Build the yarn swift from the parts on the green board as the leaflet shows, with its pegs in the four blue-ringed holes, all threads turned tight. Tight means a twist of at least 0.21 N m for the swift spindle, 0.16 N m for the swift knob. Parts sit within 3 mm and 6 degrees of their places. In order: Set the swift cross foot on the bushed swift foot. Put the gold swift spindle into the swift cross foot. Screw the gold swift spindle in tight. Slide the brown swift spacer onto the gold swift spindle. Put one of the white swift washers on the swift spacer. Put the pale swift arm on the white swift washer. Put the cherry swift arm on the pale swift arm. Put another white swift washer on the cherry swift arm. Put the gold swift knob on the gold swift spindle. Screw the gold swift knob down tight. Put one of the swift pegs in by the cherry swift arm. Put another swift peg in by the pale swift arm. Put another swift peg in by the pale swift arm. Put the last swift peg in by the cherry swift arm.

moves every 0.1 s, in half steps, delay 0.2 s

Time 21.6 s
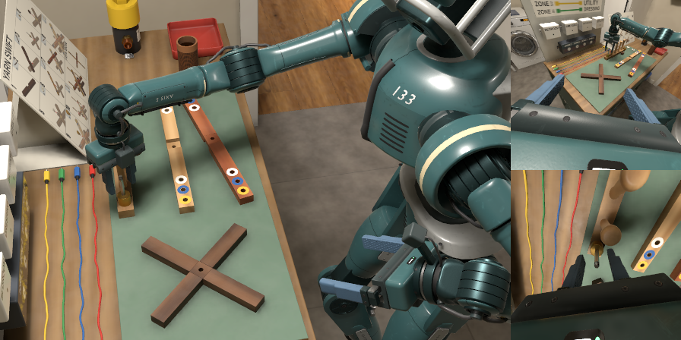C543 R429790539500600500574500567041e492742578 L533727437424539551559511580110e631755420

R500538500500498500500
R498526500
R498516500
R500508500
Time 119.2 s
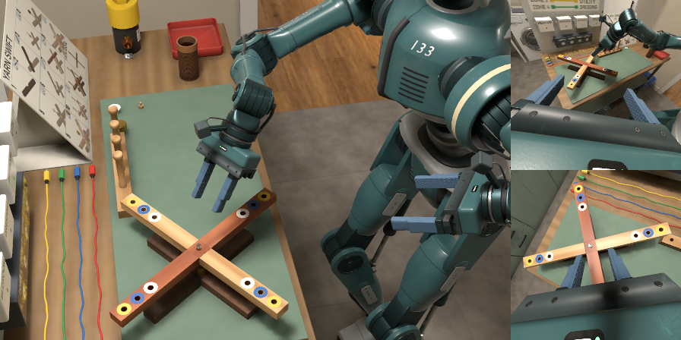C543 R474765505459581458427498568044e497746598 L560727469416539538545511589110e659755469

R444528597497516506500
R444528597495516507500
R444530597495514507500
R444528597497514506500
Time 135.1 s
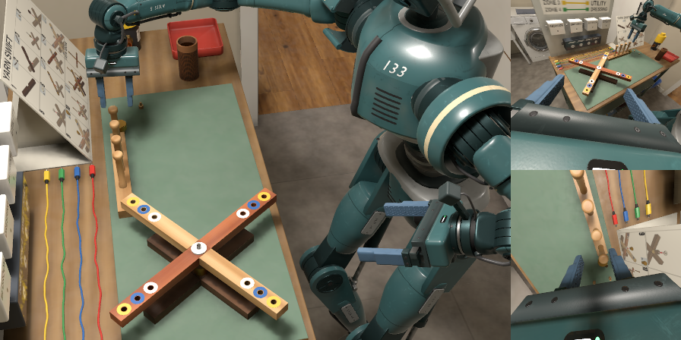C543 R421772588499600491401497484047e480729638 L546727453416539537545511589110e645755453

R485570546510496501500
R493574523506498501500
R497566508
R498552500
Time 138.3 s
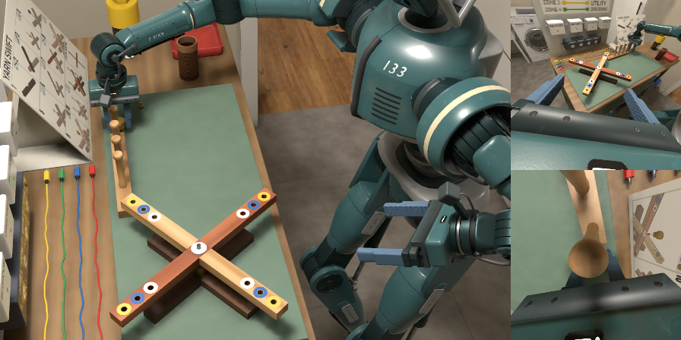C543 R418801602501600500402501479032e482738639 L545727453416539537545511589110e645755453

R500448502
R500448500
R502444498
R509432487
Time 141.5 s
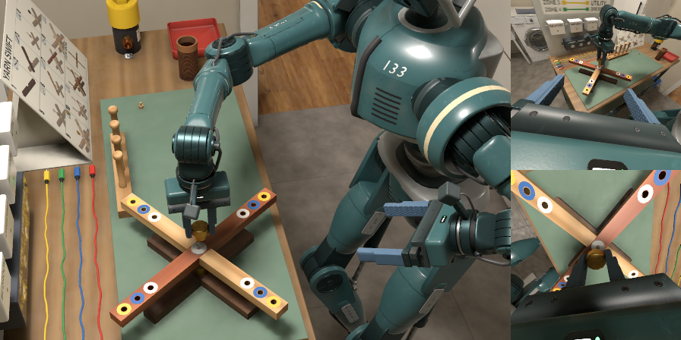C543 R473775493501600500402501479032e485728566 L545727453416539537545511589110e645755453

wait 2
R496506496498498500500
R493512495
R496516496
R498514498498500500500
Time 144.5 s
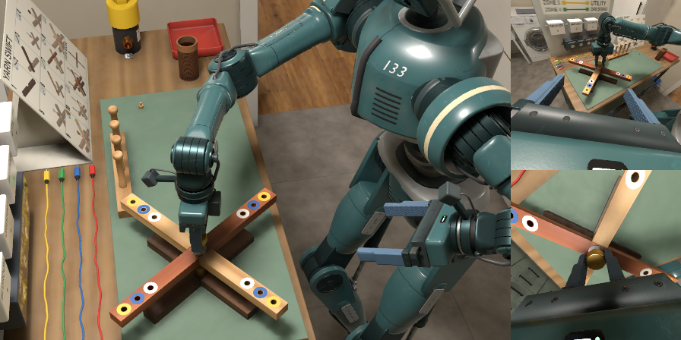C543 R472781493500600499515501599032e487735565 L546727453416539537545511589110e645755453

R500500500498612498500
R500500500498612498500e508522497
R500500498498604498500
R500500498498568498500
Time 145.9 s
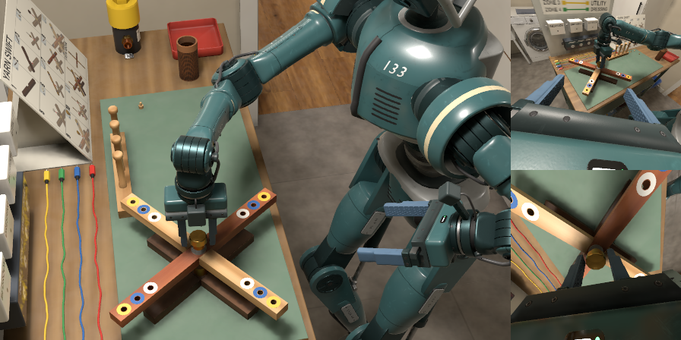C543 R472781492500600498599500511042e489740564 L546727453416539537545511589110e645755453

R500502500500454500500
R500500500500414502500
R500498500502392502500
R500500500502388502500
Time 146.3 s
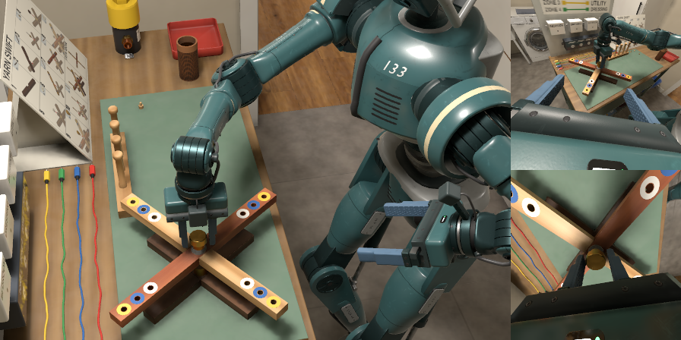C543 R472781492500600498597500524040e489740565 L546727453416539537545511589110e645755453

R500500500500386502500
R500500500500388502500
R500500500500386502500
R500500500500386502500
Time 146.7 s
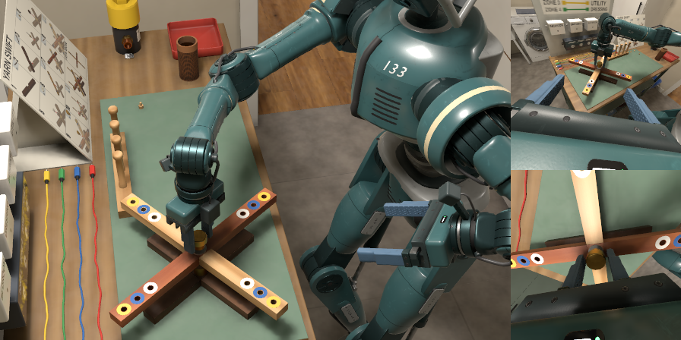C543 R472781492501600499551501586040e488737565 L546727453416539537545511589110e645755453

R500500500500386504500
R500500500500388504500
R500500500500388502500
R500500500500388502500e498498502
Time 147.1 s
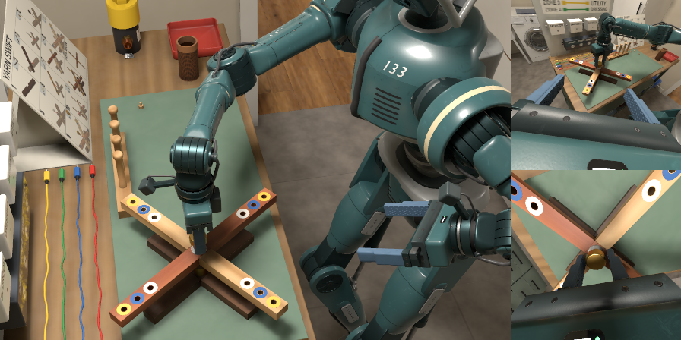C543 R472781492500600499471501596040e487734566 L545727453416539537545511589110e645755453

R500500500500386502500
R500500500500386502500
R498500500500386502500
R500500500500388502500
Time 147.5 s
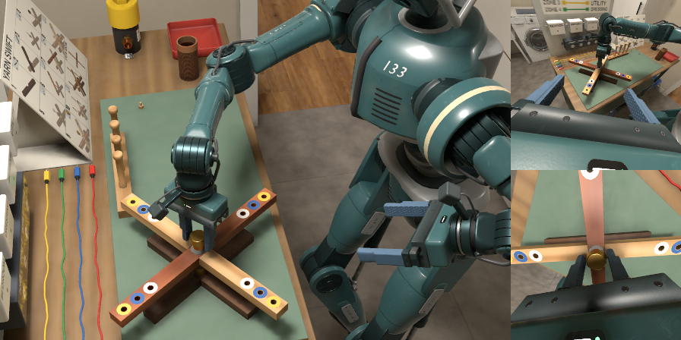C543 R472781492500600498410501544040e486733566 L545727453416539537545511589110e645755453

R500500500500388502500
R500500500500388504500
R500500500500386504500
R500500500500386502500
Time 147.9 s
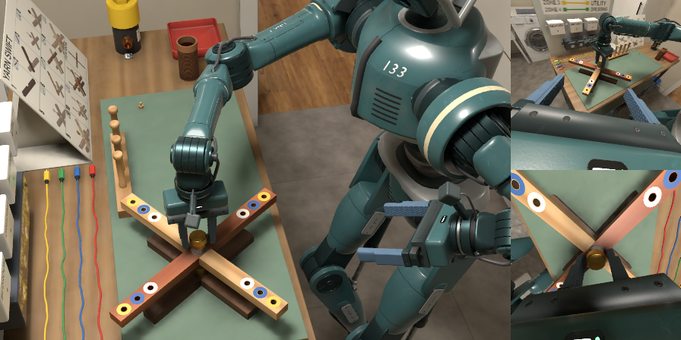C543 R472781492501600498407500464040e485731567 L546727453416539537545511589110e645755453

R500500500502386502500
R500500500502388502500
R502500500500388502500
R500500500500388502500
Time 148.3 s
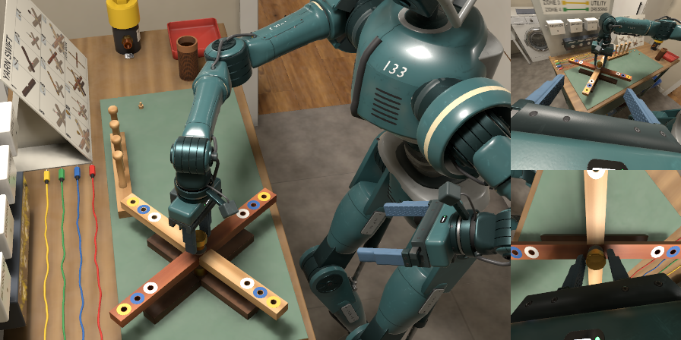C543 R472781492500600498464499407040e485729567 L545727453416539537545511589110e645755453

R498500500500386502500
R500500500500386502500e500502502
R500500500500386502500
R500500500500394504500
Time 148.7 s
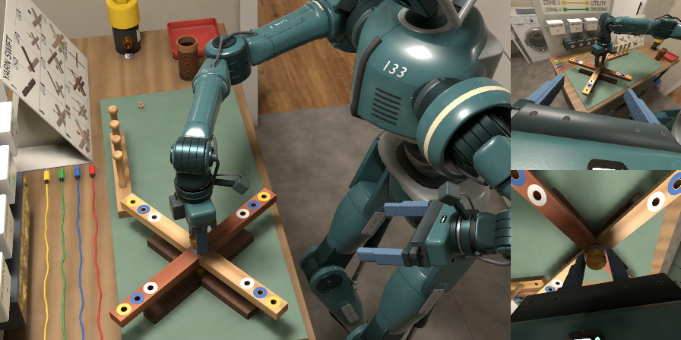C543 R472781492501600498543498410040e485727567 L545727453416539537545511589110e645755453

R500500500500434502500
R500500500500476500500
R500500500500496500500
hold
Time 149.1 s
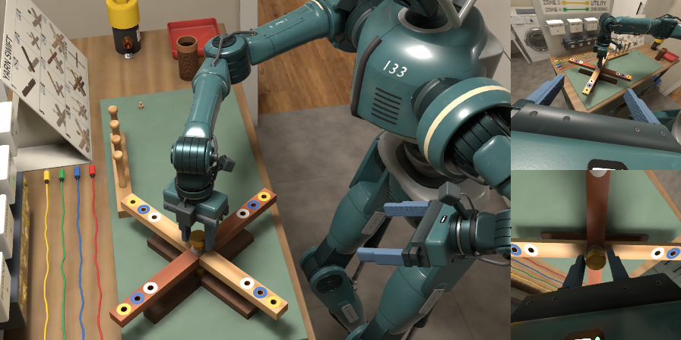C543 R472781492501600498591499459040e485727567 L546727453416539537545511589110e645755453

R500500500500500500460
hold
hold
hold
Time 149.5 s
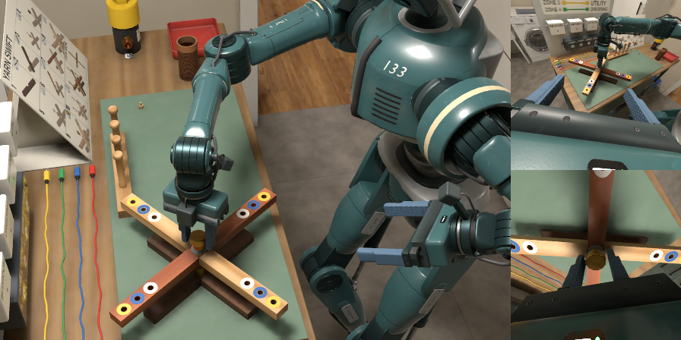C543 R472781492501600498592499461038e485727567 L546727453416539537545511589110e645755453

R500500500500508500500
R500500500500544500500
R500502500500582498500
R500502500500602498500
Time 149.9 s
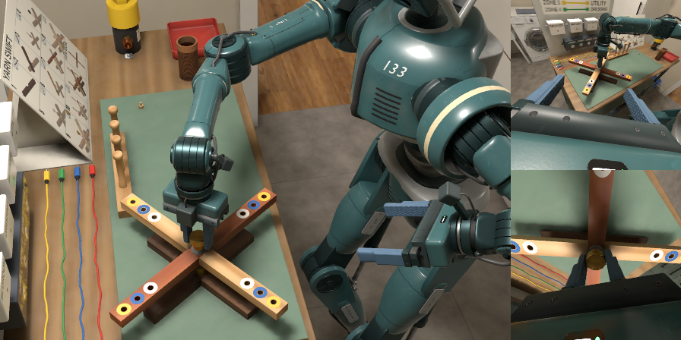C543 R472781492501600498591499459032e485727567 L546727453416539537545511589110e645755453

R500502500500606496500
R500502500498608496500
R500502500498608496500
R500502500498606496500e500512504
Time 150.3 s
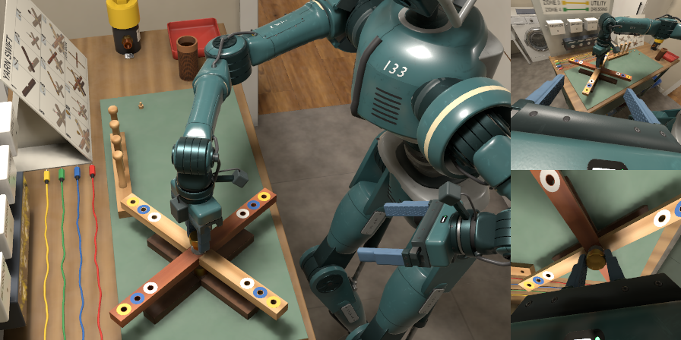C543 R472781492500600499546499411032e485727567 L546727453416539537545511589110e645755453

R500502500498606496500
R500502500496608498500
R500502500498608498500
R500502500498606498500
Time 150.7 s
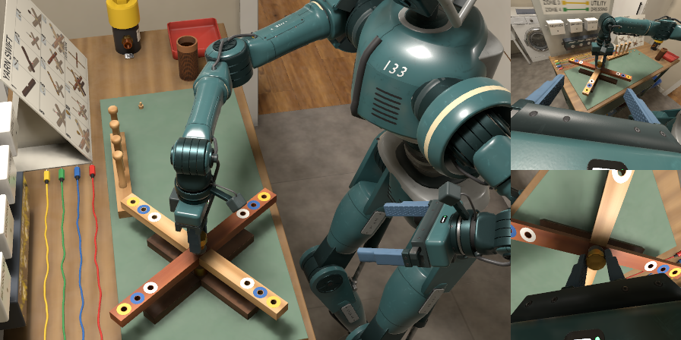C543 R472781492501600499471500404032e486729566 L546727453416539537545511589110e645755453

R500502500498606498500
R500502500498606498500
R500502500498606498500e502516500
R500502500498608498500
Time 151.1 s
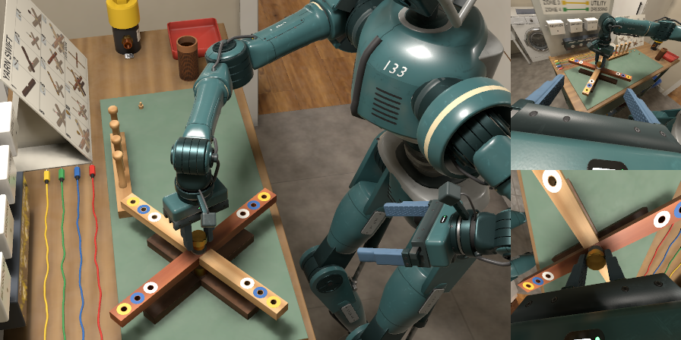C543 R472781492501600499412500453032e486730566 L546727453416539537545511589110e645755453

R500502500498606496500
R500502500498608496500
R500502500500606496500
R500502500497606494500
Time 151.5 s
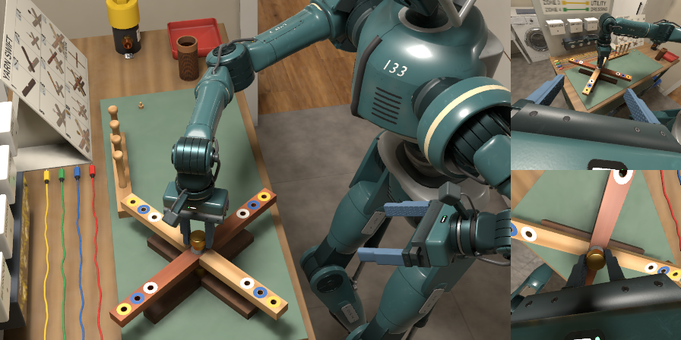C543 R472781492500600498404500528032e486732566 L546727453416539537545511589110e645755453

R500502500497608494500
R500502500495608494500
R500502498496606496500
R500502498496608496500
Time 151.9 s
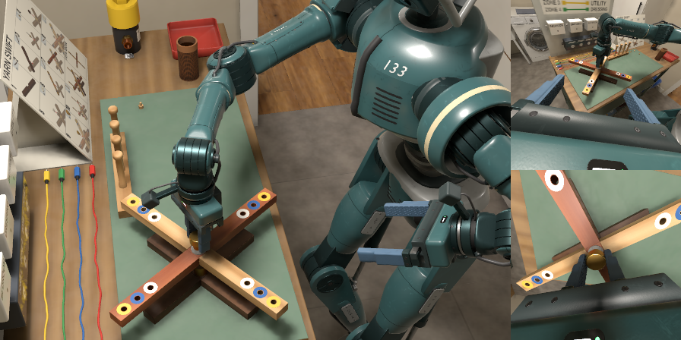C543 R472781492499600500451500587032e487734566 L546727453416539537545511589110e645755453

R500502498496606496500e504520500
R500502498496608496500
R500502498498606498500
R500502498498606498500
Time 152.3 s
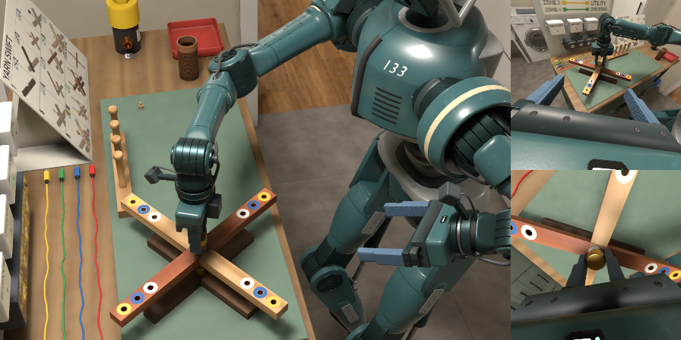C543 R472781492500600499527500596032e488736565 L546727453416539537545511589110e645755453

R500502500498606498500
R500500500498606498500
R500500498498600498500
R500500498498564498500
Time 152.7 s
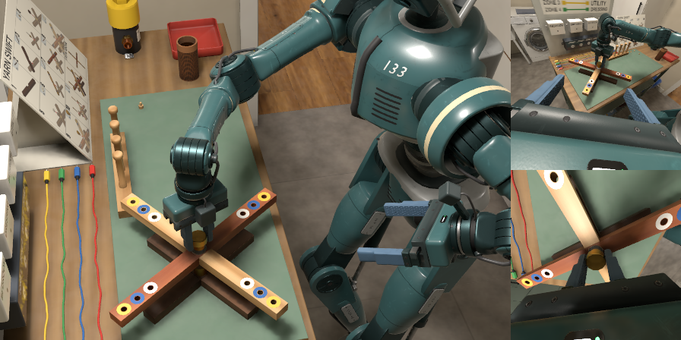C543 R472781492501600499586500550032e488738565 L546727453416539537545511589110e645755453

hold
hold
hold
R500500500500500500510
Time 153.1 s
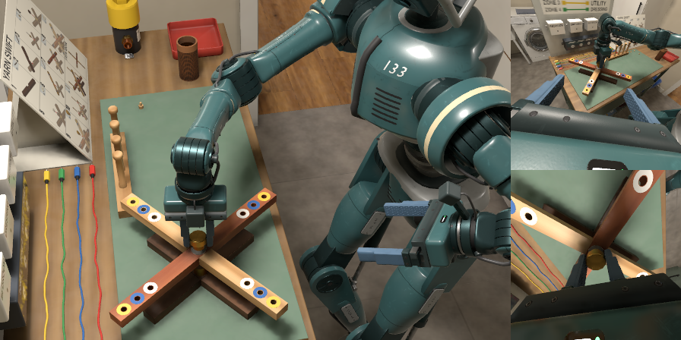C543 R472781492500600499600500505032e489740564 L546727453416539537545511589110e645755453

R500500500500500500508
hold
hold
R500500500500478500500
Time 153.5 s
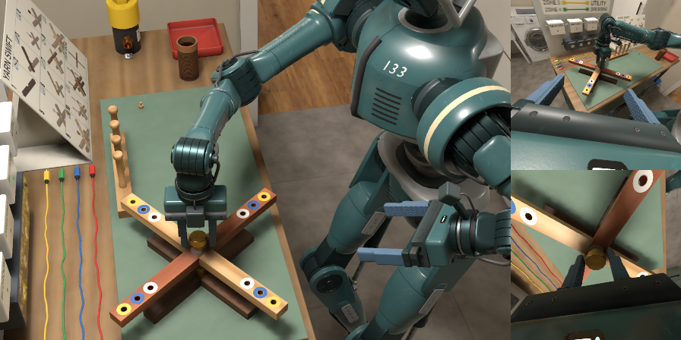C543 R472781492500600499600500505040e489740564 L546727453416539537545511589110e645755453

R500502500500436500500
R500500500500404502500
R500500500500394502500
R500500500500394502500e496492502
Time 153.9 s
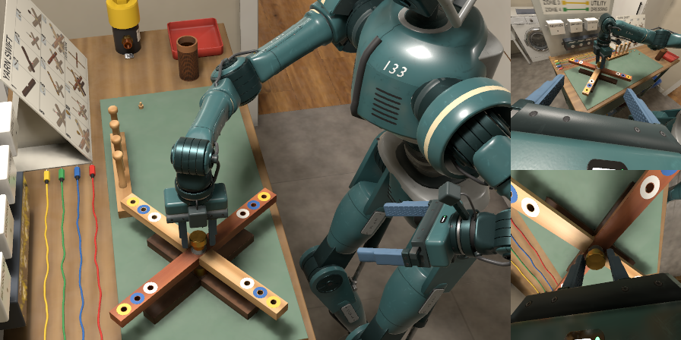C543 R472781492500600499597500525040e489739565 L546727453416539537545511589110e645755453

R500500500500394502500
R500500500500394502500
R500500500500394502500
R500500500500392502500
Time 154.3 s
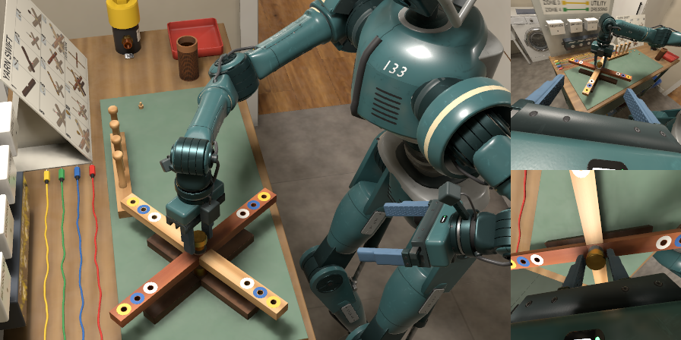C543 R472782492501600498552501586040e488737565 L546727453416539537545511589110e645755453

R500500500500394504500
R500500500500392504500
R500500500500394502500
R498500500500394502500e498496500
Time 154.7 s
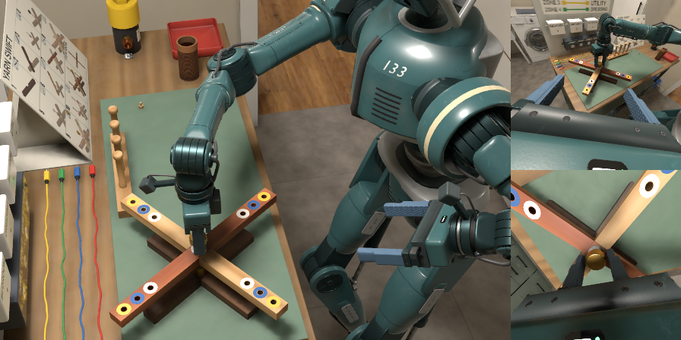C543 R472781492500600498477502597040e487734566 L545727453416539537545511589110e645755453

R500500500500392502500
R500500500500394502500
R500500500500394502500
R500500500500394502500
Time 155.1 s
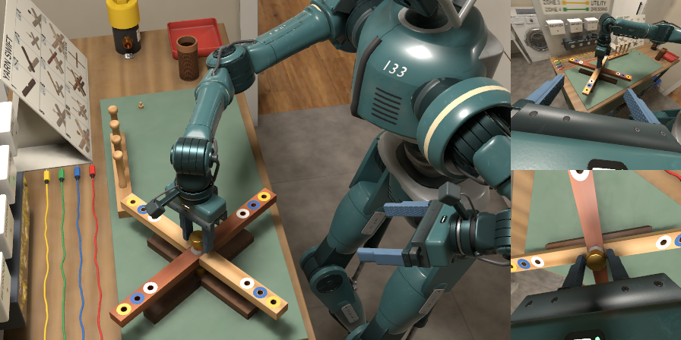C543 R472782492501600498415501553040e486733566 L545727453416539537545511589110e645755453

R500498500500392502500
R500500500500392504500
R500500500500394504500
R500500500500394502500
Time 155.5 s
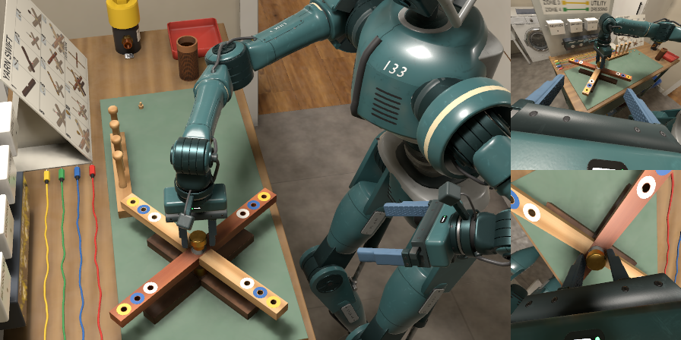C543 R472781492501600498402500478040e485731567 L546727453416539537545511589110e645755453

R500500500502394502500
R500500500502394502500
R500500500500392502500e500502500
R500500500500394502500
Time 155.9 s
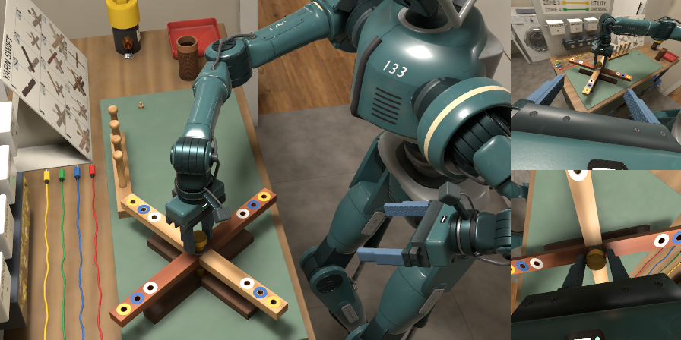C543 R472781492500600498445499416040e485729567 L545727453416539537545511589110e645755453

R500500500500394502500
R500500500500392502500
R500500500500394502500
R500500500500394502500
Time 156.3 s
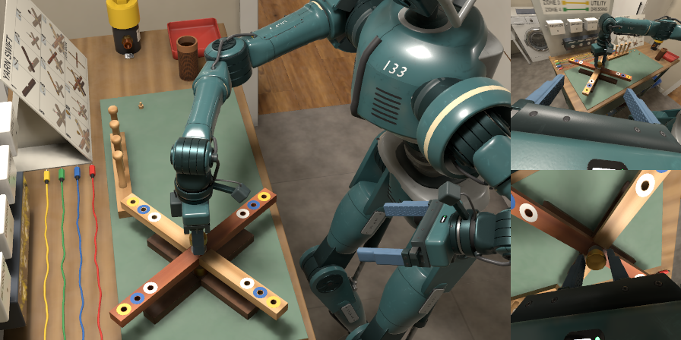C543 R472781492500600498521498402040e485729567 L545727453416539537545511589110e645755453

R500500500500394502500
R500500500500418502500
R500498500500458502500
hold
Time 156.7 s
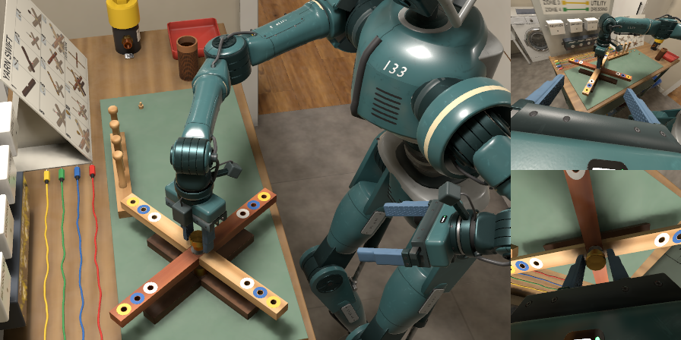C543 R472781492501600498583498445040e485727567 L546727453416539537545511589110e645755453

hold
R500502500500502500460
hold
hold
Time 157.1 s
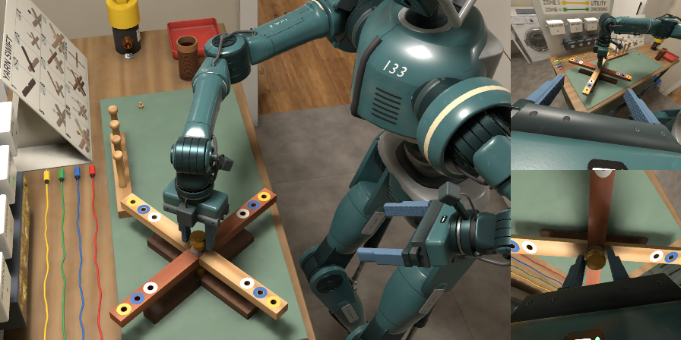C543 R472781492501600498592499461040e485727567 L546727453416539537545511589110e645755453

hold
R500500500500506500500
R500500500500542500500
R500502500500582498500
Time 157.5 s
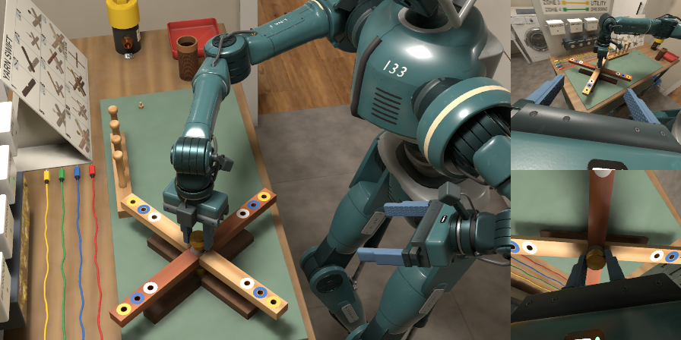C543 R472781492500600498592499460032e485727567 L546727453416539537545511589110e645755453

R500502500500604498500
R500502500500608496500
R500502500498606496500e500510500
R500502500498606496500
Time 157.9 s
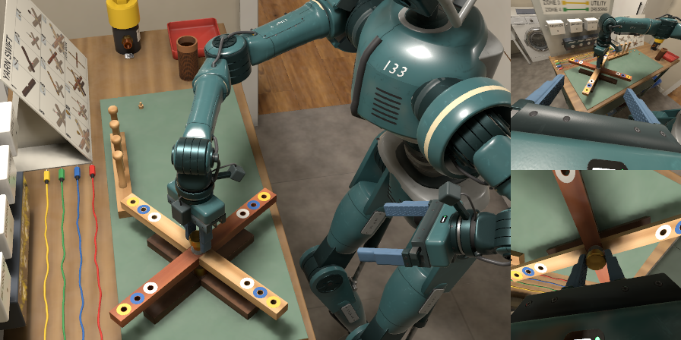C543 R472781492500600499562499422032e485727567 L546727453416539537545511589110e645755453

R500502500498608496500
R500502500496608496500
R500502500496606498500
R500502500498606498500
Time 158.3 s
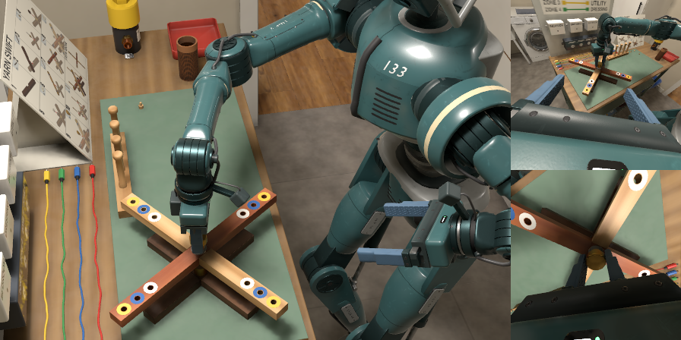C543 R472781492500600500490500401032e485728566 L546727453416539537545511589110e645755453

R500502500498606498500e500512502
R500502500498606498500
R500502500498606498500
R500502500500606498500
